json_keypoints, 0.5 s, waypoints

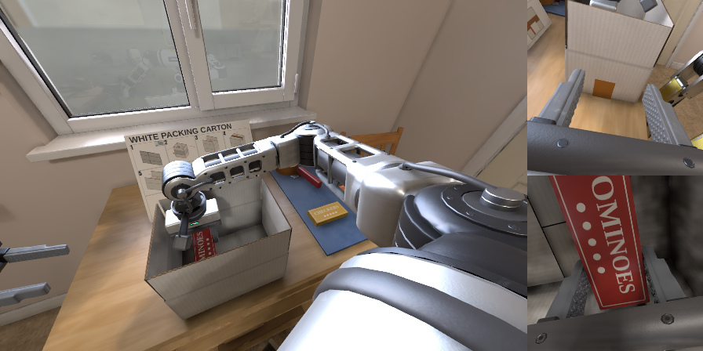R 404 -112 91, 0 0 -100, 35 94 0, 52. L 457 126 199, -34 -90 -26, -93 36 0, 60. Base. Head -42 38. Camera 105 -58 514, 59 -53 -62, -67 -74 0
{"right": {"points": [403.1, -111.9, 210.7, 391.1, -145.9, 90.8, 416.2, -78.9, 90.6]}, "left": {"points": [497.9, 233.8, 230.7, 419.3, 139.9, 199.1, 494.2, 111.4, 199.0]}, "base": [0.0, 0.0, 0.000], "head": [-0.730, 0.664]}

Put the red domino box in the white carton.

{"right": {"points": [402.8, -113.8, 144.2, 387.4, -153.5, 24.0, 417.9, -72.6, 24.4]}, "left": {"points": [497.6, 233.5, 231.1, 418.9, 139.6, 199.5, 493.8, 111.1, 199.4]}}
